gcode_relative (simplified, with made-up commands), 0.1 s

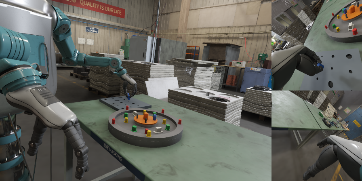R 473 -206 137, 0 0 -100, 100 0 0, 96, tips 15 -12 123, 21 106 124, 4 106 125. L 317 563 74, 0 0 -100, -98 -22 0, 7, tips 16 -35 124, 24 -57 125, 7 -56 125. Base. Camera 693 -434 342, -31 93 -21, 94 34 9

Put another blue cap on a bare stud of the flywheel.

T2 G91 G1 X10.9 Y-14.6 Z12.2 A0.1 B-0.1 C-0.8 S0.0
T2 M100 (middle) -0.8 1.3 -1.1
